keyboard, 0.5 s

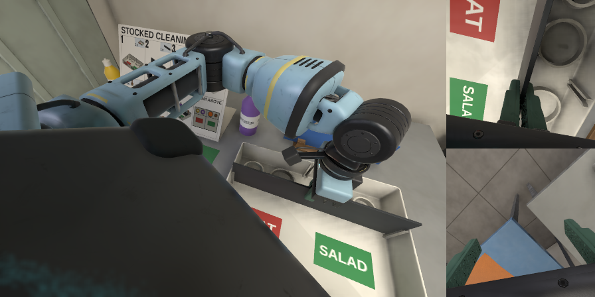R 492 195 -238, 0 100 0, -62 0 78, 110. L 203 381 169, 0 100 0, 37 0 93, 5. Base. Head 52 52. Camera 1281, 0 78 62, 100 0 0

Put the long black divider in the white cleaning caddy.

L> f10 j1 z18
